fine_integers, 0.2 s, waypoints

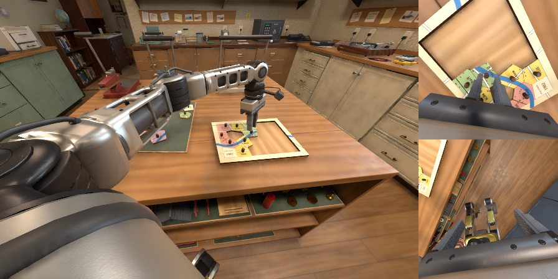R 306 -153 331, 0 0 -100, 0 -100 0, 110. L 588 208 58, -1 -15 -99, -100 5 0, 24. Base. Head 38 41. Camera 106 52 397, 59 47 -66, 62 -78 0
30557,-15286,33125,31413,6,3,11000,58829,20766,5827,20888,-21881,1601,2443,0,0,0,6688,7169

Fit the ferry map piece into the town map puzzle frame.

30550,-15290,33121,31414,5,5,11000,56924,22893,7181,19771,-22848,1484,2443,-3,-2,-3,6682,7168
